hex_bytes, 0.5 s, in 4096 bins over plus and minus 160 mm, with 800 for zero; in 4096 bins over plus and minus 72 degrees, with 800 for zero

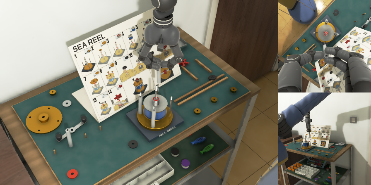R 77 810 906, 0 100 0, -99 0 17, 0, tips 0 -12 158, 15 9 160, -15 9 160. Base. Camera 1039, 1 72 69, 100 -1 0

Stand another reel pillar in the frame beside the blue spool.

80580D8997F2807800FFF800800800800800800800800800800800800
